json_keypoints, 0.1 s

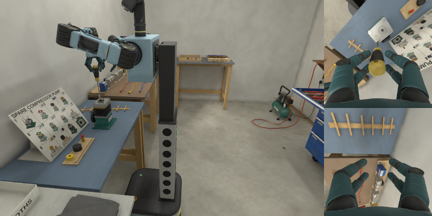R 404 -327 325, 36 -9 -93, 92 19 34, 46, tips 18 -31 131, 19 31 131, -19 31 131, -19 -31 131. L 375 -60 376, 0 0 -100, 64 77 0, 29, tips 19 22 131, 19 -23 131, -19 -22 131, -19 23 131. Base. Camera -204 1111 667, 11 -90 -42, -99 -12 0
{"right": {"points": [360.6, -315.9, 436.0, 373.5, -333.5, 313.4, 434.4, -320.8, 335.9], "thumb": [18.3, -31.0, 131.0], "index": [18.6, 31.4, 131.1], "middle": [-18.6, 30.7, 130.9], "ring": [-18.6, -30.6, 131.1]}, "left": {"points": [374.9, -60.1, 495.7, 390.8, -40.9, 375.7, 359.4, -78.9, 375.7], "thumb": [18.8, 22.4, 131.1], "index": [18.6, -23.1, 130.7], "middle": [-18.6, -22.3, 131.2], "ring": [-18.6, 22.8, 131.0]}, "base": [0.0, 0.0, 0.000]}

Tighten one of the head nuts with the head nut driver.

{"right": {"points": [360.5, -315.8, 436.0, 373.3, -333.4, 313.4, 434.3, -320.6, 335.9], "thumb": [18.3, -31.3, 131.0], "index": [18.6, 31.2, 131.1], "middle": [-18.6, 31.5, 130.9], "ring": [-18.6, -31.5, 131.1]}, "left": {"points": [374.8, -60.1, 500.1, 380.3, -35.7, 380.2, 369.3, -84.0, 380.1], "thumb": [18.8, 22.7, 130.6], "index": [18.6, -23.2, 130.7], "middle": [-18.6, -22.2, 131.3], "ring": [-18.6, 23.1, 131.1]}, "base": [0.1, -0.1, 0.000]}
